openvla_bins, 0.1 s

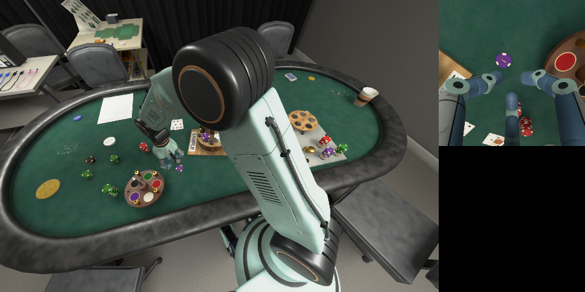R -218 68 668, -2 57 82, -97 20 -15, 27, tips 0 -21 146, 18 11 146, -18 11 146. Base. Camera 1477, 0 -56 -83

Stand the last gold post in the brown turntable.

147 125 130 128 133 135 48 128 128 128 128 128 128 128 128 128 128 128 128
